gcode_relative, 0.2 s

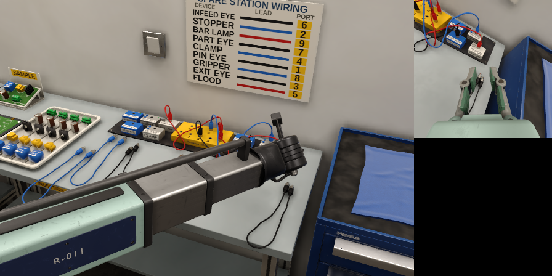R 813 -311 136, 82 15 -55, 39 -86 33, 28. Base. Camera -130 -475 753, 79 33 -52, 39 -92 1

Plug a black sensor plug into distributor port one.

G91 G1 X-7.2 Y-1.9 Z-24.7 A9.8 B-0.4 C-10.4 S27.6
